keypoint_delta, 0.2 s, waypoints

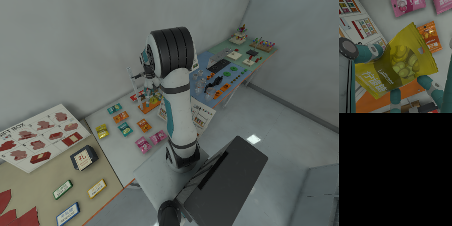R -101 589 545, 9 96 -25, -80 22 56, 69, tips 0 -42 146, 106 -34 135, 25 35 147, -25 34 146, -106 -34 135. Base. Camera 864, 0 82 57, 100 0 0

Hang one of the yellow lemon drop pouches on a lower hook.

R554474541461512499488497520t500501500i500500500m499499500r500500500l500500500
